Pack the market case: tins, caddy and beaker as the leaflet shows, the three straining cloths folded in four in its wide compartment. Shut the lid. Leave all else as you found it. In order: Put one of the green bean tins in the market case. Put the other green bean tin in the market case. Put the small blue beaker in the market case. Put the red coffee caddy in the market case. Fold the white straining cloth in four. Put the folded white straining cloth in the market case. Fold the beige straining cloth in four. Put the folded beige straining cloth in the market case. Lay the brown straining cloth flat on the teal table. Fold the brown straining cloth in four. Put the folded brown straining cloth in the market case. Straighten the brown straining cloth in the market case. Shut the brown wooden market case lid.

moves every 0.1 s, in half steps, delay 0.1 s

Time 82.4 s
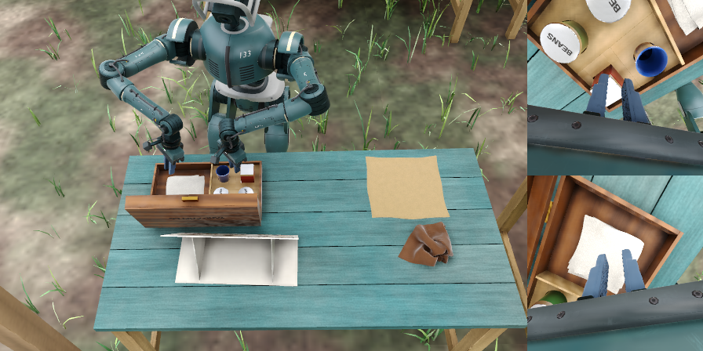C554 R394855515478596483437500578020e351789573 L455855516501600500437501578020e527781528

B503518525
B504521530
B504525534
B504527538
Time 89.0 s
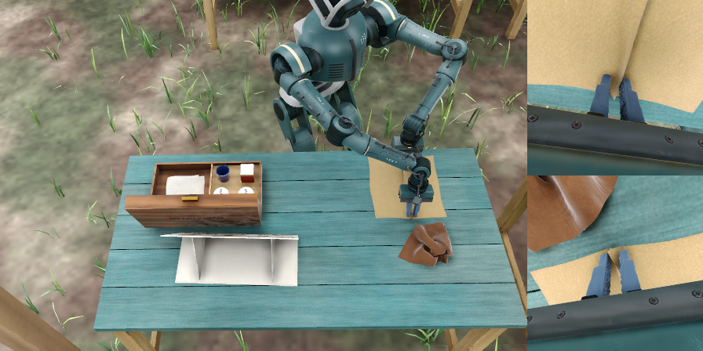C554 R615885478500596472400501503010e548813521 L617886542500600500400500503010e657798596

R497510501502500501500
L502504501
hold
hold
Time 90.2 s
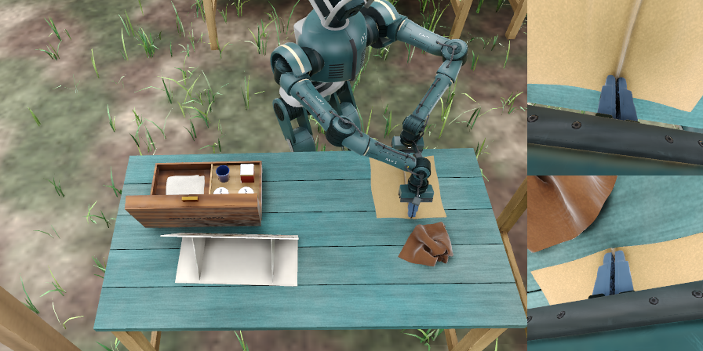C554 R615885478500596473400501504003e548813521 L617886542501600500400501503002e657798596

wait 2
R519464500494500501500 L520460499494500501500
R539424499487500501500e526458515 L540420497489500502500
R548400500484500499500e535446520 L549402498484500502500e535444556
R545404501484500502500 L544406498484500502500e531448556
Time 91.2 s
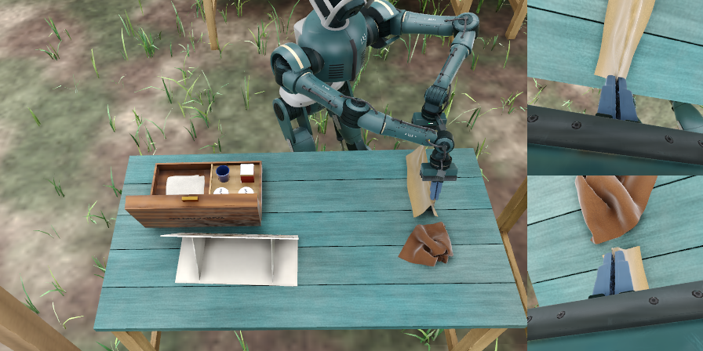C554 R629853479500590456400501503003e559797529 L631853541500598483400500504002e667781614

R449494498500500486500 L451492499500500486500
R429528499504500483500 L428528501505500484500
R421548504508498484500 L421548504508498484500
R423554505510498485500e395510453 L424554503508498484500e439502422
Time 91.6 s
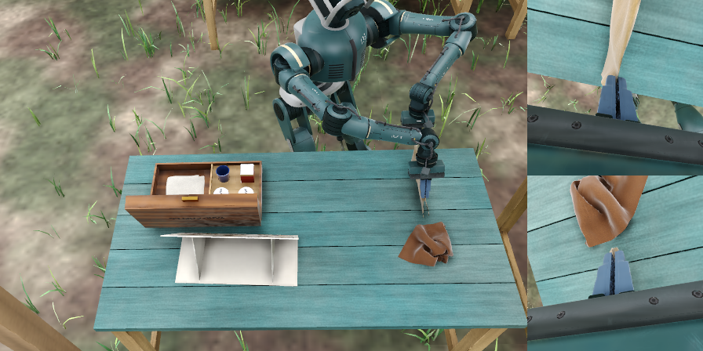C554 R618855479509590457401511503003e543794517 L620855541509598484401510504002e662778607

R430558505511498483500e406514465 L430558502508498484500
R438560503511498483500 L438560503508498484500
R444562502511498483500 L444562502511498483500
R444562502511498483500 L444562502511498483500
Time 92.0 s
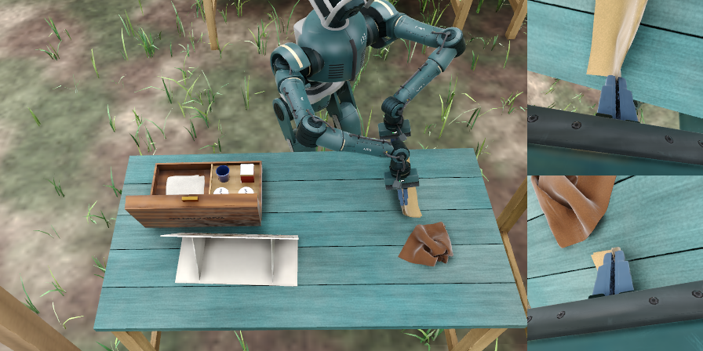C554 R603868479521591464403523503003e522797509 L605867542522597491403522503002e648781591

R444560502511498483500 L444560502509498482500
R447556501508498484500 L446556503506498483500
R454546501505498484500 L454546501504498483500
R463534502501498484500 L463534502501500484500
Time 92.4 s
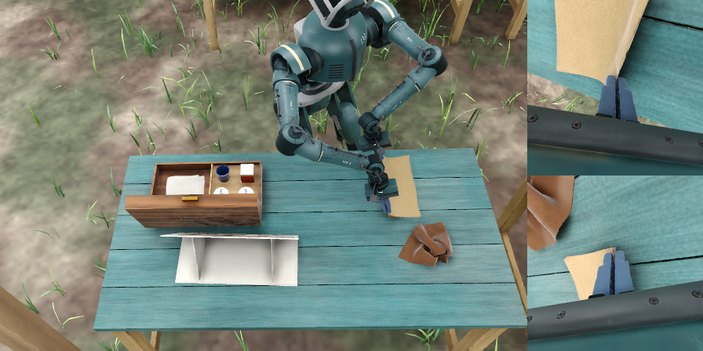C554 R591881480533590471406535503003e506805507 L593880542534594498406535503002e632790579

R477520502500500488500 L476520501
L490508501499500497500
hold
hold
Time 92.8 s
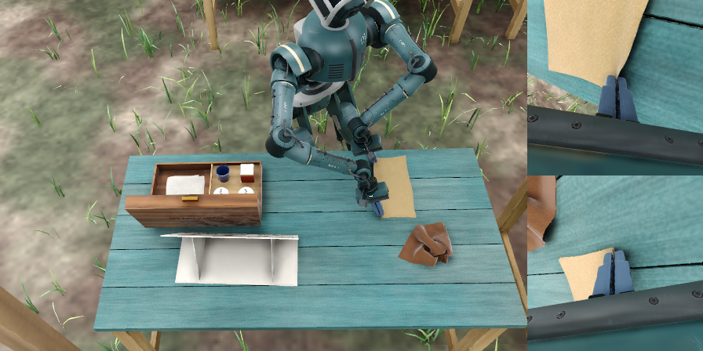C554 R587885480539588471409541503003e497808508 L589884542540592498408540503002e623794575

hold
R488500500500500514527e511486498 L490500501501502513528
R477500499500500529500e524478496 L477500499501502527500
R466498501499500538500e528476497 L466492501502500537500
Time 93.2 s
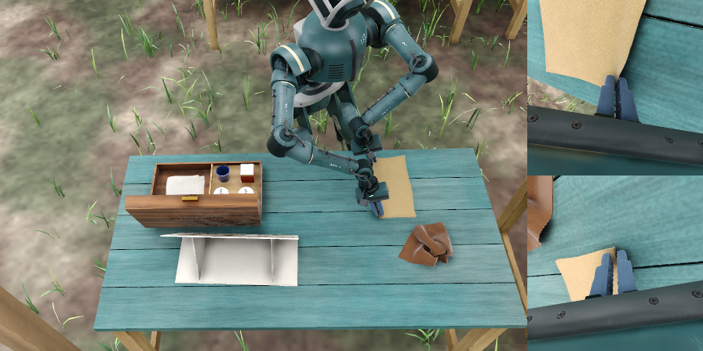C554 R586884480533590471406535503012e499807507 L588884542534594498406534504008e625794575

R460490503502500542500e533476497 L461476501503500540500
R471454505501500534500e523464498 L482444498503504533500
R490422508500496522500e512452500 L511420490500510522500e531480515
R503426517498472513500e502458501 L547432478500532514500
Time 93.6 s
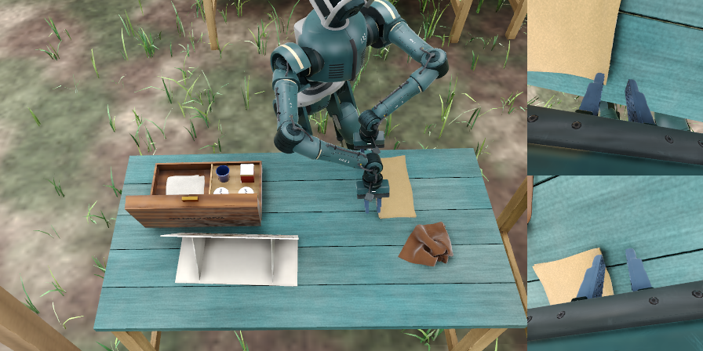C554 R579877481509596472401510503030e504801507 L583875542509600500401509506030e635793579

R509450527501448510500e492472502 L580460469498554513500
R514466530500436507500 L597474461497562512500
R516474534500432507500 L597480461495564511500
R515480539500430507500 L596482460495564511500
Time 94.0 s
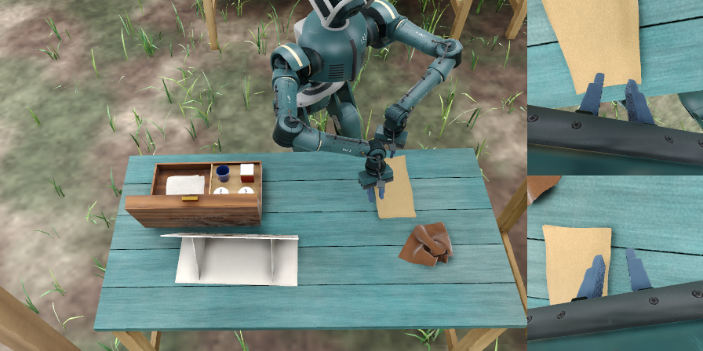C554 R581867487512596475406503465030e503794507 L600866535499600496410500543030e649791589

R514484540500430507500 L594484459496564509500
R515488543501430506500e502490501 L584488455496566509500
R514492545501430506500 L566494450495570511500
R514498552502428504500 L535502446493572510500e478522476
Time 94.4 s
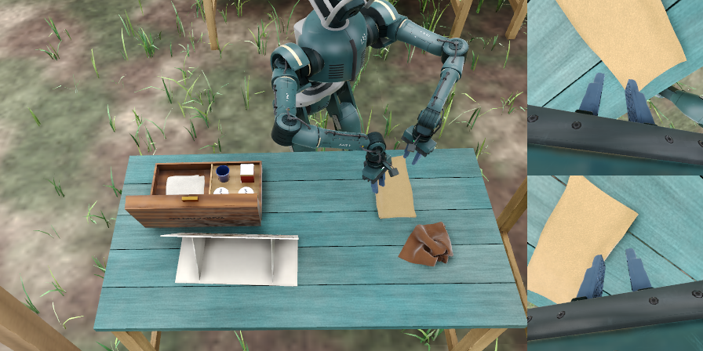C554 R585864496518597484437499423030e502793507 L619863525488599496441496580030e656796595

R512506558503428502500 L507508445493574507500e460522462
R509512559503430502500 L492510442491574506500e445526450
R509512556502436501500 L488512445491570506500e438526452
R506508535502460501500 L492510464495544504500
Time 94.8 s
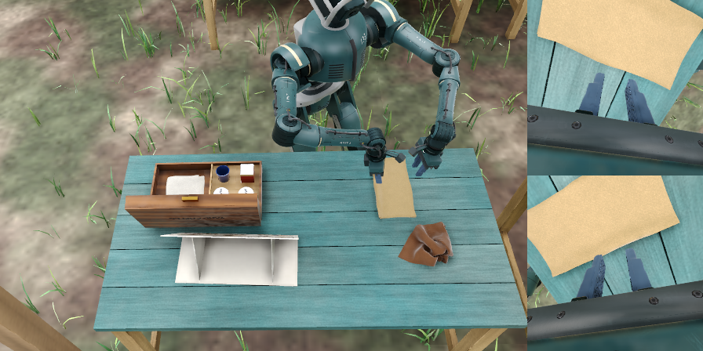C554 R587865510521598497490500401030e503794507 L620865512480598500497499600030e645803585

L497502486497516501500
R500500500500498500500
hold
R500508500500500500510 L499508502500498500521
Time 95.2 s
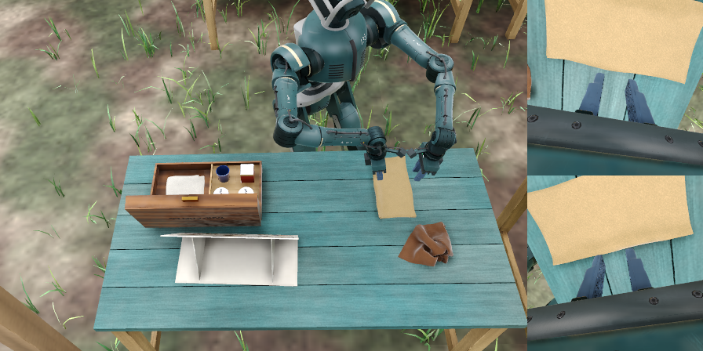C554 R588866511521598499497500400030e503794507 L620865510479598501504500600030e642804584

R499544502500498500500 L493544507500496500500
R498578503 L485580512498496499500
R498582503500498500500 L485584512500496500500
R498566503500498500500e513526499 L490568508500496500500e494530501
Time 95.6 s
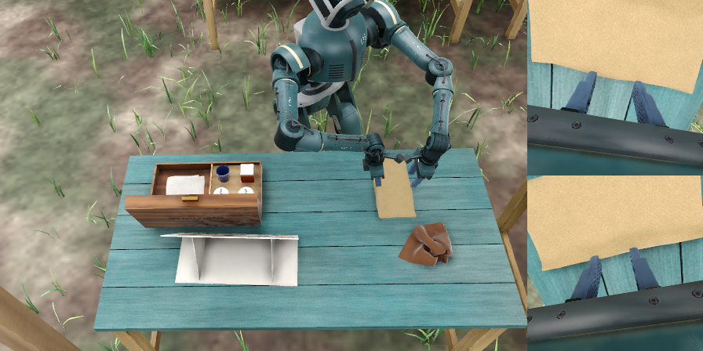C554 R587879512521598500498500400040e505801507 L618878512479598500502500600051e643811585

R499546502 L495550504
R500532500 L499534502
R498518499 L500518500
hold
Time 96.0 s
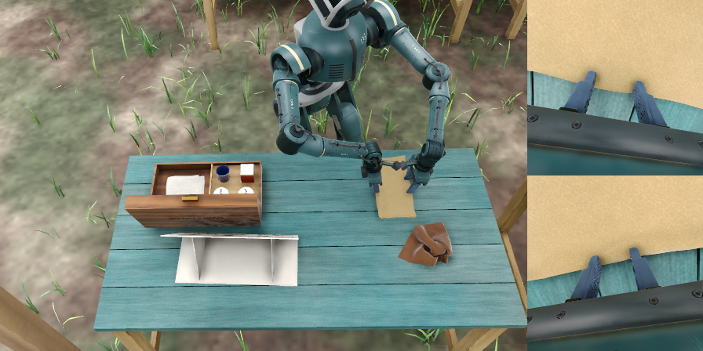C554 R587886512521598499499500400040e507804507 L617885512479598500500500600051e642814584

hold
hold
R501502498
R501504498
R503506499 L502506501
hold
hold
R500508500
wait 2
R500508500500500500490 L500506500500500500490
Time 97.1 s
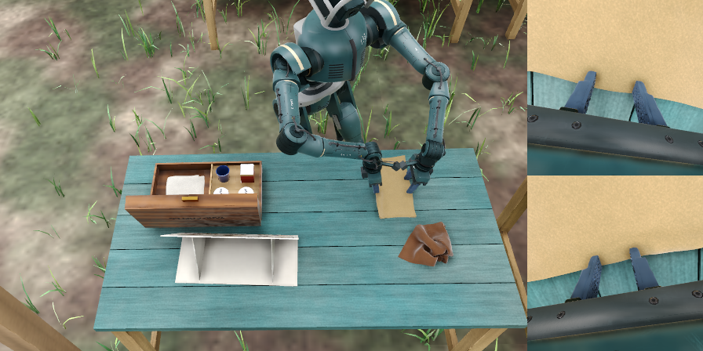C554 R587886512521598500499500400040e507804507 L617885512479598500500500600051e642814584

R500508500500500500490 L500506500500500500490
R500508500499500502490 L500506500500500500490
R499508497499500502490 L501506498500500500490
R499508497500500500490 L501506498500500500490
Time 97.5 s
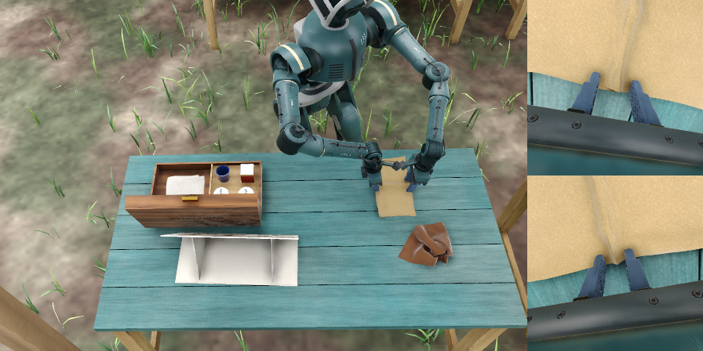C554 R587886512521598499499500400023e507804507 L617885512480598500500500600037e642814584

R498508499500500500490 L501506498500500500490
L500506500500500500490
R499508497499500502497 L500506500500500500490
L500506500500500500490
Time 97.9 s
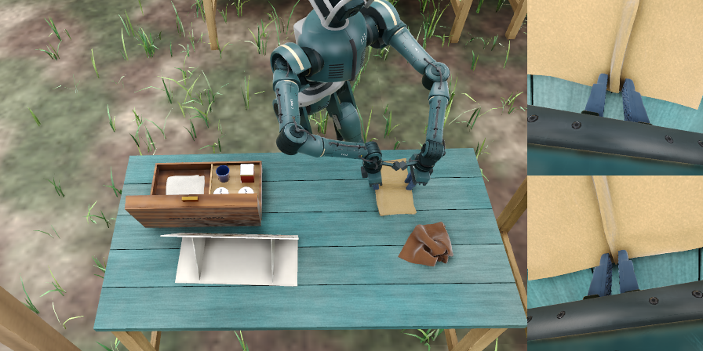C554 R587886512521598499499500400008e507804507 L617885512480598500500500600018e642814584

L501506498500500500495
hold
hold
hold
R498508499502500501505
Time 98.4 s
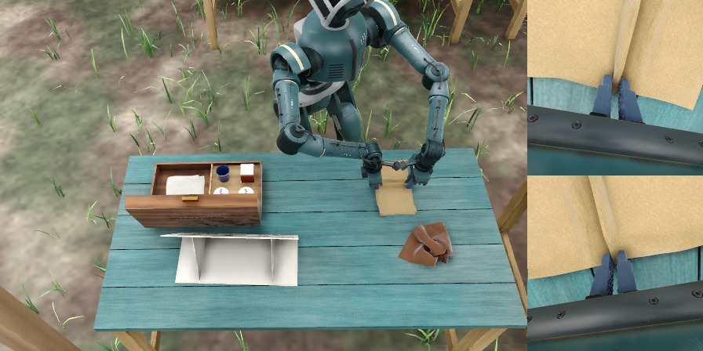C554 R587886512521598499499499400007e507804507 L617885512480598500500500600010e641814584

hold
hold
R499508502500500500497
hold
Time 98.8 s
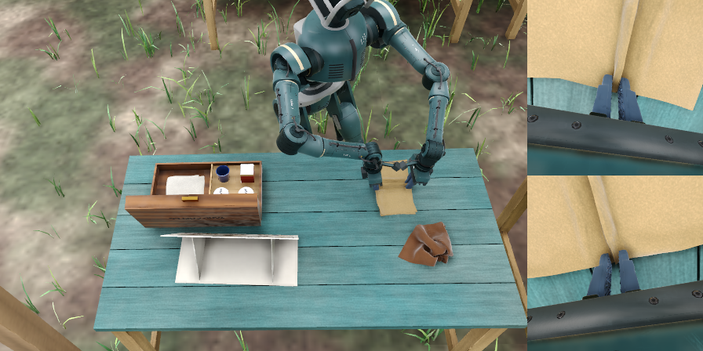C554 R587886512521598500499500400011e507804507 L617885512480598500500500600010e641814584

hold
hold
hold
R500504500499500502495 L501504498500500500495
R500502500 L501502498500500500495
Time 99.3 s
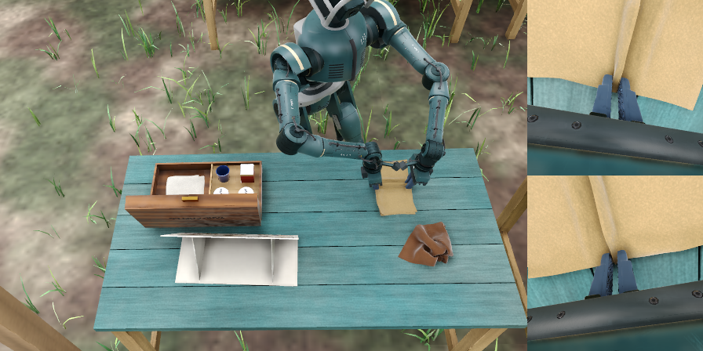C554 R587886512521598500499500400006e507804507 L617885512480598500500500600010e641814584

R500502500
L502500501
hold
R500502500500500500490
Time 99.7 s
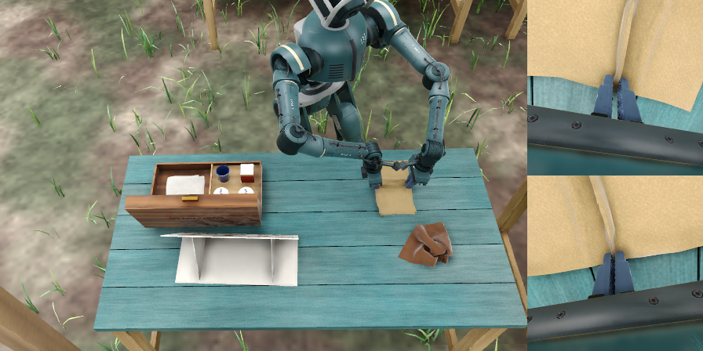C554 R587886512521598499499499400003e507804507 L617885512480598500500500600008e642814584

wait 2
R500492500 L501492498
R500484500 L500484500
R500486500 L500486500
R500494500
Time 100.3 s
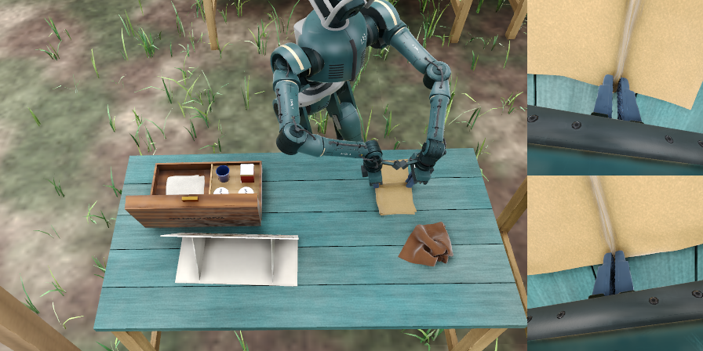C554 R587884512521598499499500400003e506804507 L617883512480598500500500600008e642813584

hold
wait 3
L498500499
hold
hold
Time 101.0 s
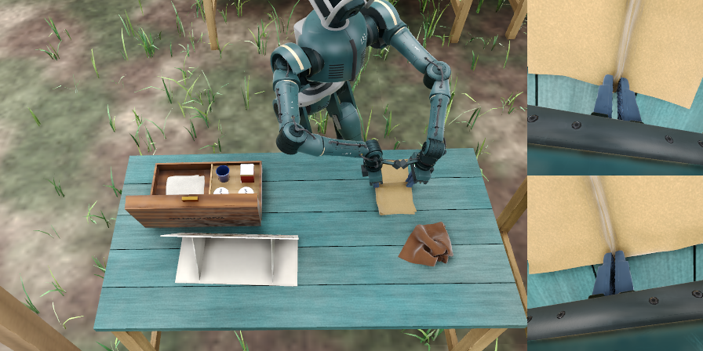C554 R587884512521598499499500400003e506803507 L617883512480598500500500600008e642813584

hold
R500456500 L500456500
R498414499 L500414500500502500500
R498396499e484448502 L499394502e516442505
R499400497502498501500e491448503 L493402503e512442503
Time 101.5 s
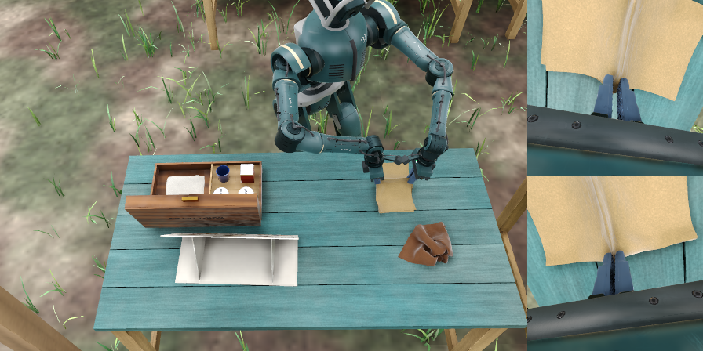C554 R587875512521598499499499400003e504799507 L617873512480598500501500600008e644808585

R497406491502494501500 L490410505499492502500
R494416487500486500500 L483422508499484502500
R495438485498476499500 L483442508498476499500
R497458486497470498500 L484458506498470499500
